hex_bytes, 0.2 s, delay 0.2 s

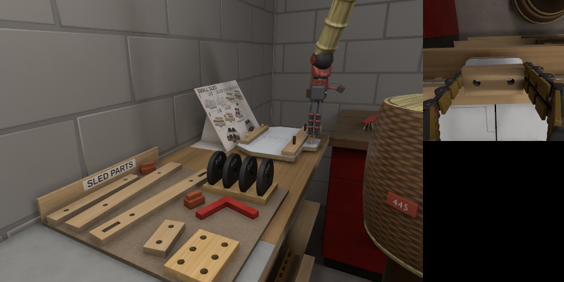R 431 300 1115, 0 100 0, -48 0 -88, 99. Base. Camera 390, -1 29 96, 100 3 0

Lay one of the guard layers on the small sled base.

7F280B82E7FE80381C51C800800800
